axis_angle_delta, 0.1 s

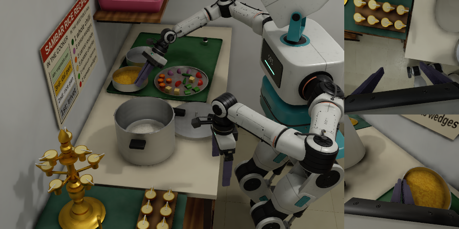R 606 -414 62, 62 28 -74, 39 -92 -2, 5. L 390 275 158, 0 0 -100, 0 -100 0, 128. Base. Camera 684 1256 1190, -11 -78 -62, -99 16 -3

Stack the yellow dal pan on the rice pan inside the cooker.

right position: 1.0 4.6 1.2; rotation: -0.12 -0.09 0.99 7.6; gripper: 0.0
left position: 0.0 0.0 0.0; rotation: -0.70 -0.71 -0.03 0.1
base: 0.0 0.0 0.0
